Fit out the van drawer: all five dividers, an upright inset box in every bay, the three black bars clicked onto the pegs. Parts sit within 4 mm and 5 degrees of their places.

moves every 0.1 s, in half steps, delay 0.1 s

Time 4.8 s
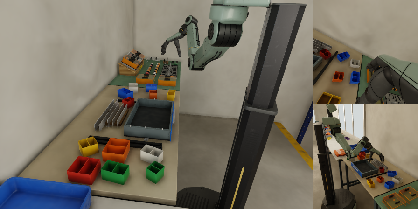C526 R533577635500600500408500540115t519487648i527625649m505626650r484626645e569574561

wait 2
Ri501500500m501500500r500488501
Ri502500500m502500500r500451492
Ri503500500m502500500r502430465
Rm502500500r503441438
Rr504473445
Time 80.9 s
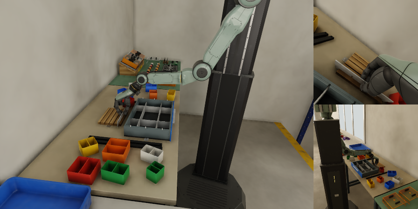C526 R455652534500600500401500511007t519544649i531569650m508570650r487548579e568575522

Rt500506500i500494500m500495500
Ri500494499m500495500
Rt500501499i500499499m500495500
Rt501508498i499496499m500499499
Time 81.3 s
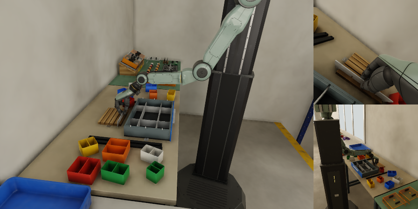C526 R455652534500600500401500511000t519547650i532565651m508565650r487548579e568575522

Rt501514495i498494498m500497497r500501497
Rt502520493i498491497m499494496r500500496
Rt502519493i497490496
R500496500r500500497
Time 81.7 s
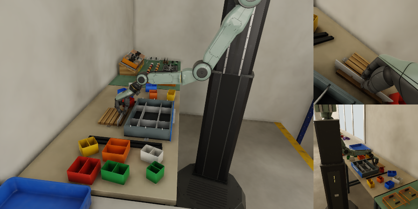C526 R455652534500600500401500511000t519549649i531565651m508566650r487549576e568575521

R500494500r500500497
R500488500r500500497
R500480500r500501497
R500466500r500501497
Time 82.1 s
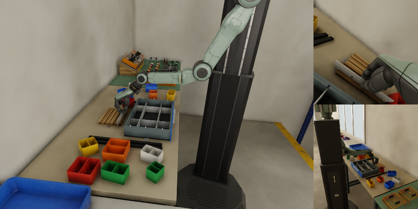C526 R455650534500600500401500511000t519549649i530565651m507566649r487548573e569575521

R502450499
R500436500m500492496r500501497
R500430500
R500436500
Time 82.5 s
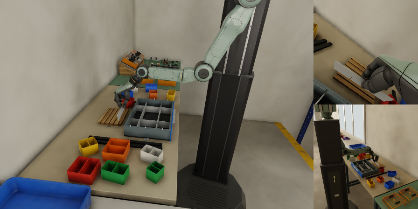C526 R455638534499600500401499511000t519549649i530565650m508566650r487550569e570576521

R500450500r500502499
R500472500
hold
hold
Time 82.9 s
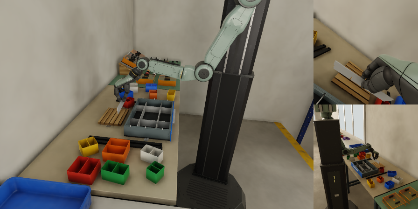C526 R455630534500600500401500511000t519549649i530565650m508566650r487552568e571576521

hold
hold
R518500496500490500500
R538500493501478502500
R554500489501468502500
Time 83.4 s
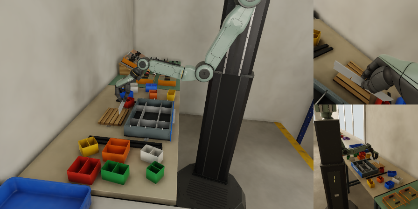C526 R457630534500600500400500506000t519549649i530565650m508566650r487552568e572577521

R562498488499460503500
R564498488499454503500
R564500488498450501500
R560502489498448501500
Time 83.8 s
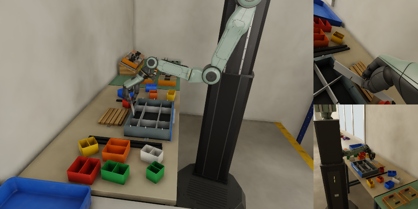C526 R471630531497600500403497475000t519549649i530565650m508566650r487552568e582580521

R554500491498448501500
R550500491498448501500
R548500491498448501500
R546500492498448501500
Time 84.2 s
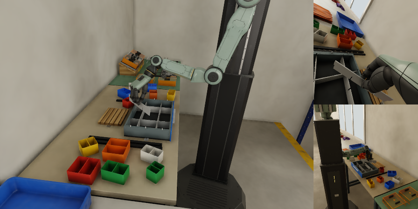C526 R483630529496600498421495439000t519549649i530565650m508566650r487552568e586581522

R544500493497448499500
R542500493497448499500
R538500493497448499500
R538506493497448499500
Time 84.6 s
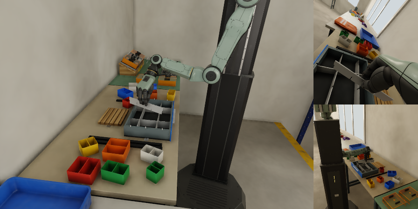C526 R492630527496600495450494413000t519549649i530565650m508566650r487552568e585580525

R536510493497450499500
R528512496497458499500
R520510497499470498500
R512506498499482498500
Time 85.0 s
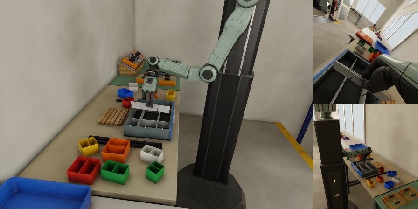C526 R499632525497600493482492402000t519549649i530565650m508566650r487552568e581579527

R508502497499490498500
hold
R502500499499498498500
hold
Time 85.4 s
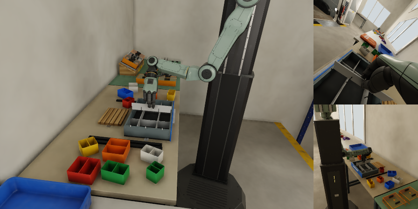C526 R501633525499600493489492401000t519549649i530565650m508566650r487552568e579578527

hold
R501512502510504492500
R503524501520506484500
R497518499519504487500
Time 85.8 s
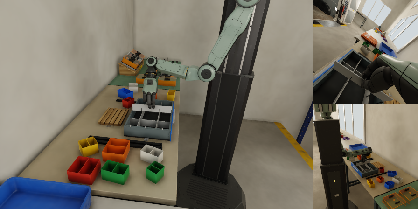C526 R501635525503600497487498401000t519549649i530565650m508566650r487552568e578578527

R492508496515502495500
R497508497510500505500
R504514499507500512500
R504516499503500509500
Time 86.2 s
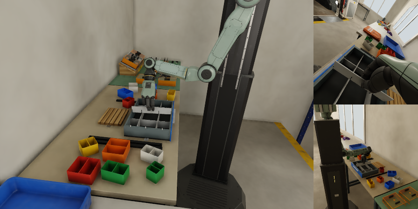C526 R500638525505600507486508401000t519549649i530565650m508566650r487552568e578578525

R502514499501500504500
R500508500
R502506499
R504504499
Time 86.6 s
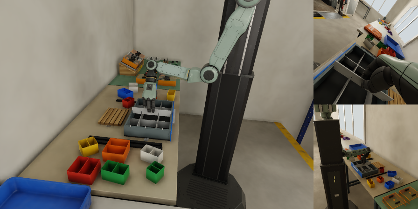C526 R501640525502600508486509401000t519549649i530565650m508566650r487552568e580579524

R504504501
R503508501
R500512500
R499510498
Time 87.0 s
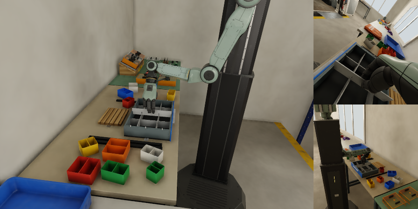C526 R501642525502600508485508401000t519549649i530565650m508566650r487552568e581579524

R499506496
R500506494
R500508494
R500508494
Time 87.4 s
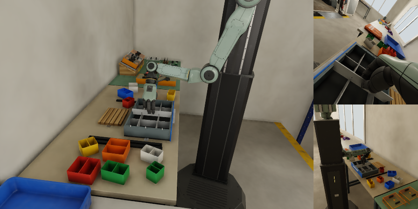C526 R501642525502600508486509401000t519549649i530565650m508566649r487552568e580579524

R501506496
hold
R502502499
R500502500
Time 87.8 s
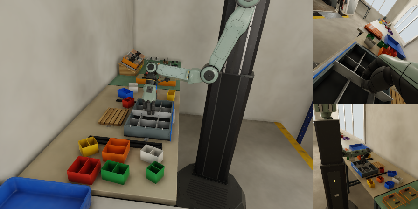C526 R501644524502600508485509401000t519549649i530565650m508566649r487552568e581579524

hold
hold
hold
R501504504491500499500
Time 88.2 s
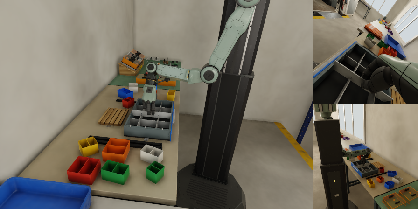C526 R501644524502600508485509401000t519549649i530565650m508566649r487552568e581579524

R501508508482500496500
R499508509486500497500
R498508505t503517494i499491497m499491496
R499506498501500502500
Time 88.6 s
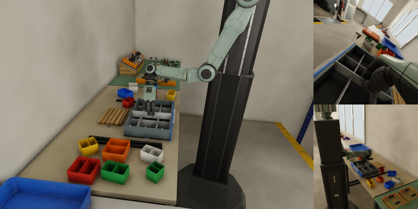C526 R501646525504600499486500401000t519550649i530565650m508566650r487552568e578578526

R501502497499500504500
R503504501498500505500
R501506504495500504500
R501512504
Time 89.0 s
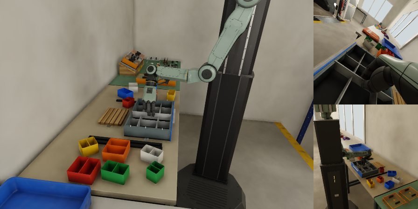C526 R501647525501600498486498401000t519549649i532565651m508566650r487552568e579578526

R501518502498500501500
R500520500
R500518500
hold
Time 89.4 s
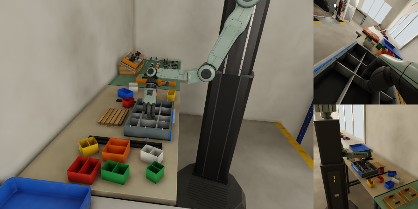C526 R501651525501600496486496401000t519549649i532565651m508566650r487552568e578578527

hold
R500504500
hold
hold
hold
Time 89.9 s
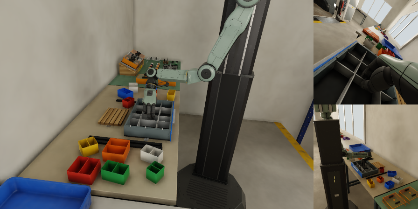C526 R501651525500600496486496401000t519549649i532565651m508566650r487552568e578578527

hold
Rt501508497i499495498m500496498
Rt500501500i500499500m500499500
Rt500499500i500501500m500501500
hold
Rt500499500i500501500m500501500
Ri500501500m500501500
Rt500495500i500505500m500505500r500500501
Ri499504499r500498505
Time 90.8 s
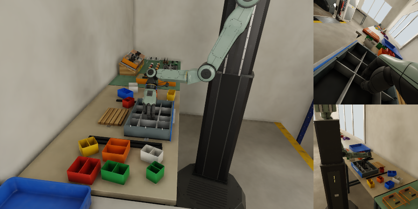C526 R501651525501600496486497401001t519547649i532567651m508568650r487552568e578578527

Ri499502499m500503500r500499506
Rt500499500m500499500r500499506
R500488500r500499506
R500466500m500498500r500498505
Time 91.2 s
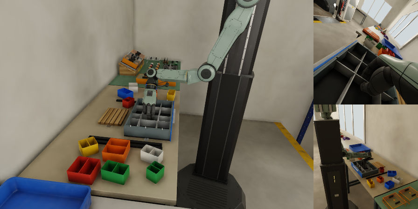C526 R501651525501600496486497401009t519542649i531570650m508572650r487551574e578578527

R502444493r500498504
R502426482500502500500
R505436456499506498500
R506466417499510498500
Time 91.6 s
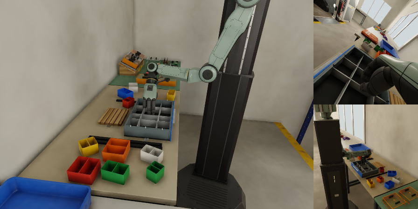C526 R501640523500600497485497401008t519543649i531570650m508570650r487548579e580579525

R509492388500512500500
R508500380500514500500
R509502382498514501500
R509500384498514501500
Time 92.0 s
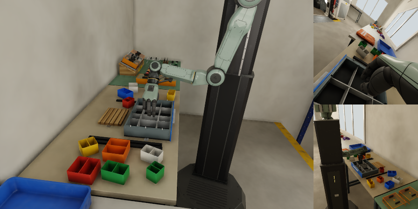C526 R502636502501600497476498403008t519543649i531570650m508570650r487548579e589582518

R509500384498514501500
R509502382499514503500
R508502380497514503500
R509500382496514501500
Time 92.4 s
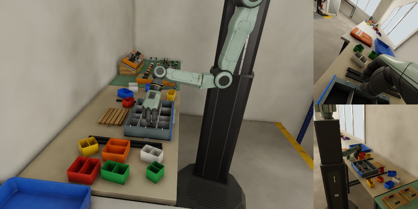C526 R504636477500600498466498406008t519543649i531570650m508570650r487548579e595583514

R509500384498514501500
R509500382499514503500
R509500382499514503500
R509500382498514501500
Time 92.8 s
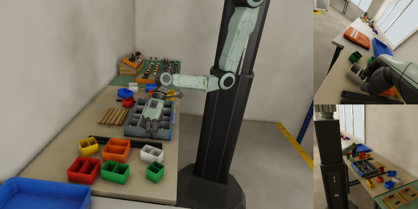C526 R506636451499600498456498410008t519543649i531570650m508570650r487548579e596583510

R508500380496514501500
R508502380496514501500
R507502395498512501500
R506502417499510503500
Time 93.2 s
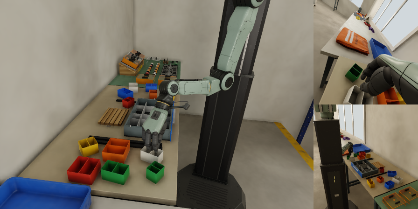C526 R507636425499600497447497415008t519543649i531570650m508570650r487548579e591581503

R503502444499506503500
R502500470498504501500
R502500487
R502500493
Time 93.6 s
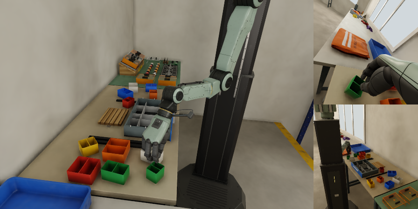C526 R508636412498600498442497418008t519543649i531570650m508570650r487548579e588580497

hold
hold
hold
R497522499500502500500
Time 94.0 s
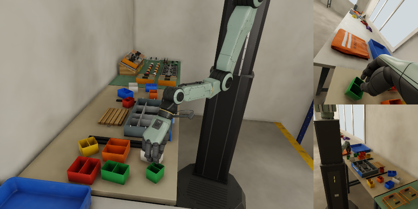C526 R508636411498600497442497418008t519543649i531570650m508570650r487548579e588580497

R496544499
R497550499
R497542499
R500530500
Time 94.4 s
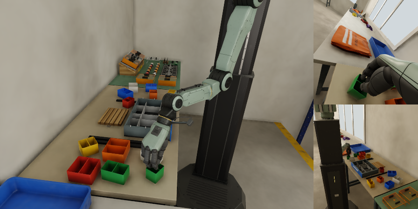C526 R508645411498600497442497419008t519543649i531570650m508570650r487548579e587580496

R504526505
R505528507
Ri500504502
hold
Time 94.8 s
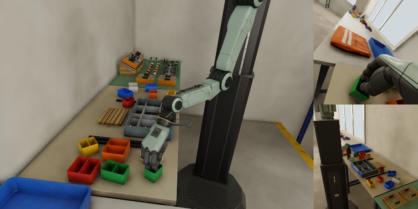C526 R507645410498600495441494419006t519543649i530566648m508570650r487548579e586579496

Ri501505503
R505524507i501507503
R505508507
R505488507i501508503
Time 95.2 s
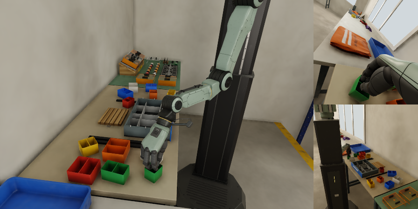C526 R507645410498600495441495419006t519543649i530567649m508570650r487548579e586579496

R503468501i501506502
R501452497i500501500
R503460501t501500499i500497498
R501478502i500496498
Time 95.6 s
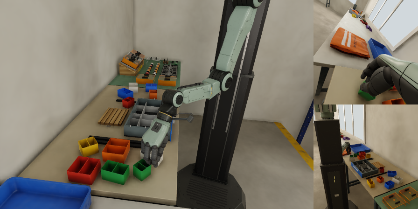C526 R508638411498600497441496419009t519543649i531573651m508570650r487548579e587580496

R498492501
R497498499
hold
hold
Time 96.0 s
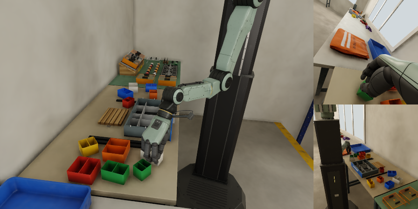C526 R508636411498600497442497419008t520543648i531570650m508570650r487548579e587580496

hold
R479498506500504500500
R455500510500508500500
R444500510500508500500
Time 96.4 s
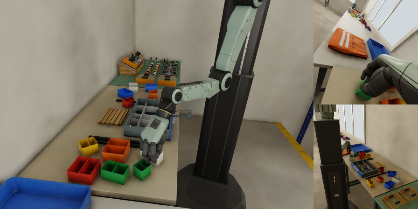C526 R505636412498600497440496420008t520543648i531569650m508570650r487548579e586579496

R444500510500508500500
R460498508501506502500
R479498506501504502500
R492500503
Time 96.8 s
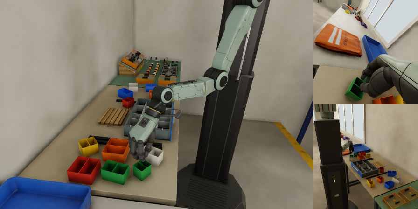C526 R494636414498600497436497423008t520543648i531569650m508570650r487548579e580577493

hold
hold
R498524501498502501500
R498546501
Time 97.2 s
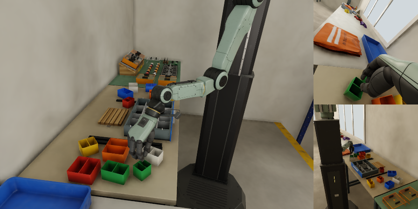C526 R494637414497600497435496424008t520543648i531569650m508570650r487548579e580577493

R500550500
R500540500
R500530500
R500520500
